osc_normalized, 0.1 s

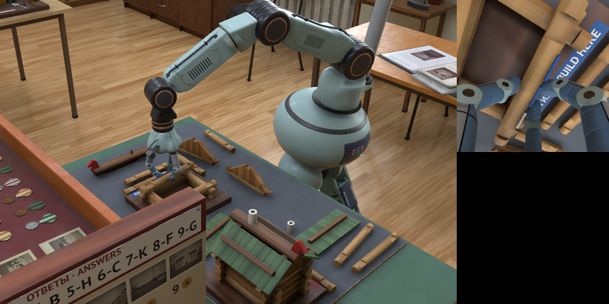R -170 -627 76, 5 0 -100, -100 2 -5, 22, tips 0 -23 147, 14 8 145, -15 9 145. Base. Camera 888 -1419 965, -61 60 -53, 69 72 2

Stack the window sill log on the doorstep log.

[-0.014, 0.000, -0.003, -0.002, -0.007, -0.042, 0.90, 0.000, 0.000, 0.000, 0.000, 0.000, 0.000, 0.000, 0.000, 0.000, 0.000, 0.000, 0.000]
